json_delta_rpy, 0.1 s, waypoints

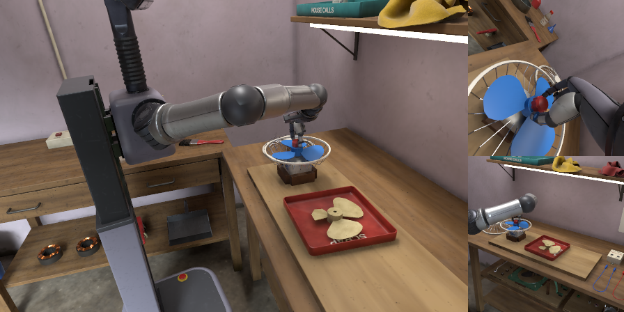R 502 -165 158, 0 0 -100, 16 99 0, 22, tips 13 15 105, 14 63 106, 6 37 53, -9 36 48. Camera -14 -981 588, 30 85 -44, 92 -38 -9

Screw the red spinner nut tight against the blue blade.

{"arm": {"position": {"x": 0.5, "y": 1.3, "z": -0.3}, "rotation": {"roll": 0.0, "pitch": 0.2, "yaw": 44.3}, "grip": 0.34, "thumb": {"thumb_x": 0.0, "thumb_y": -4.2, "thumb_z": 0.0}, "index": {"index_x": -0.4, "index_y": 4.8, "index_z": -0.1}, "middle": {"middle_x": 0.0, "middle_y": -0.5, "middle_z": 7.3}, "ring": {"ring_x": 1.0, "ring_y": -1.7, "ring_z": 6.1}}}
